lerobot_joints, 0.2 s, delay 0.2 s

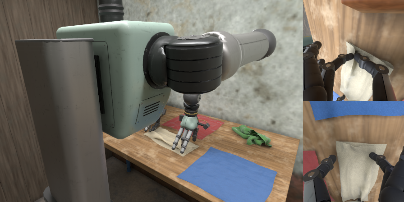R joints 97 11 -122 105 -58 -1 1, 437 -31 28, -1 0 -100, -100 -1 1, 77, tips 0 -50 145, 23 103 129, 0 45 147, -23 103 129. L joints 95 25 -129 88 -68 32 -30, 423 202 28, -50 0 -87, 87 2 -50, 0, tips 0 10 143, 23 -77 145, 0 -6 144, -23 -77 145. Torso joints 787. Base. Camera -287 -435 520, 71 63 -32, 66 -75 -2
{"right_j1.pos": 96.8, "right_j2.pos": 10.5, "right_j3.pos": -122.0, "right_j4.pos": 104.5, "right_j5.pos": -58.3, "right_j6.pos": -0.5, "right_j7.pos": 1.3, "right_grip.pos": 61, "right_thumb_x.pos": 0.0, "right_thumb_y.pos": -50.1, "right_thumb_z.pos": 144.9, "right_index_x.pos": 23.0, "right_index_y.pos": 102.8, "right_index_z.pos": 128.9, "right_middle_x.pos": 0.0, "right_middle_y.pos": 44.7, "right_middle_z.pos": 147.1, "right_ring_x.pos": -23.0, "right_ring_y.pos": 102.5, "right_ring_z.pos": 129.2, "left_j1.pos": 94.9, "left_j2.pos": 24.8, "left_j3.pos": -129.0, "left_j4.pos": 88.1, "left_j5.pos": -68.3, "left_j6.pos": 31.7, "left_j7.pos": -30.4, "left_grip.pos": 0, "left_thumb_x.pos": 0.0, "left_thumb_y.pos": 10.3, "left_thumb_z.pos": 142.8, "left_index_x.pos": 23.0, "left_index_y.pos": -77.5, "left_index_z.pos": 144.7, "left_middle_x.pos": 0.0, "left_middle_y.pos": -6.3, "left_middle_z.pos": 143.9, "left_ring_x.pos": -23.0, "left_ring_y.pos": -77.2, "left_ring_z.pos": 144.9, "t1.pos": 787.4, "forward.pos": 0.0, "left.pos": 0.0, "turn_left.pos": 0.0}

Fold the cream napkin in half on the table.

{"right_j1.pos": 98.1, "right_j2.pos": 11.0, "right_j3.pos": -120.9, "right_j4.pos": 106.1, "right_j5.pos": -59.5, "right_j6.pos": 0.2, "right_j7.pos": 2.6, "right_grip.pos": 55, "right_thumb_x.pos": 0.0, "right_thumb_y.pos": -44.8, "right_thumb_z.pos": 144.9, "right_index_x.pos": 23.0, "right_index_y.pos": 102.9, "right_index_z.pos": 128.7, "right_middle_x.pos": 0.0, "right_middle_y.pos": 39.3, "right_middle_z.pos": 147.0, "right_ring_x.pos": -23.0, "right_ring_y.pos": 101.9, "right_ring_z.pos": 129.8, "left_j1.pos": 94.9, "left_j2.pos": 24.8, "left_j3.pos": -129.0, "left_j4.pos": 88.1, "left_j5.pos": -68.3, "left_j6.pos": 31.6, "left_j7.pos": -30.4, "left_grip.pos": 0, "left_thumb_x.pos": 0.0, "left_thumb_y.pos": -5.0, "left_thumb_z.pos": 135.2, "left_index_x.pos": 23.0, "left_index_y.pos": -77.6, "left_index_z.pos": 144.7, "left_middle_x.pos": 0.0, "left_middle_y.pos": 17.0, "left_middle_z.pos": 130.4, "left_ring_x.pos": -23.0, "left_ring_y.pos": -77.3, "left_ring_z.pos": 144.9, "t1.pos": 787.5, "forward.pos": 0.0, "left.pos": 0.1, "turn_left.pos": 0.0}
